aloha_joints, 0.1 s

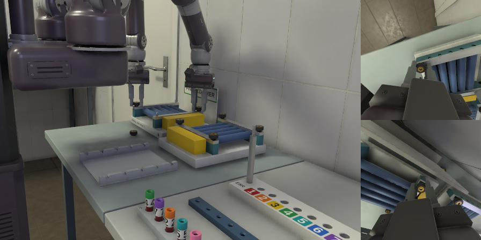R joints -31 62 17 57 -1 43 -10, 501 80 82, 1 0 -100, 67 -74 1, 24. L joints 12 27 41 110 22 2 29, 333 244 83, 0 -1 -100, 89 -46 1, 25. Torso joints 838. Base. Camera -159 -872 339, 51 82 -25, 86 -52 3
[0.206, 0.479, 0.721, 1.913, 0.379, 0.026, 0.503, 0.26, -0.549, 1.085, 0.302, 0.998, -0.009, 0.752, -0.181, 0.26, 0.838, 0.000, 0.000, 0.000]

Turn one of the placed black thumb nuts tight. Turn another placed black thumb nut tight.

[0.208, 0.398, 0.852, 1.825, 0.202, 0.063, 0.173, 0.18, -0.548, 1.082, 0.303, 0.998, -0.001, 0.753, 0.326, 0.17, 0.837, 0.000, 0.000, 0.000]
